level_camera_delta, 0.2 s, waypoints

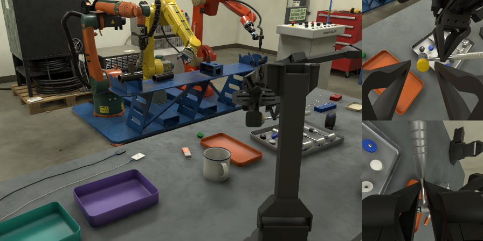R 327 444 1090, -18 68 -71, -30 -73 -61, 7. L 267 412 1066, 29 71 64, 95 -12 -30, 40. Camera 582, 0 39 92, 100 -1 0

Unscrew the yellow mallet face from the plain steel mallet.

R500500500500500500493 L500500500513532528500
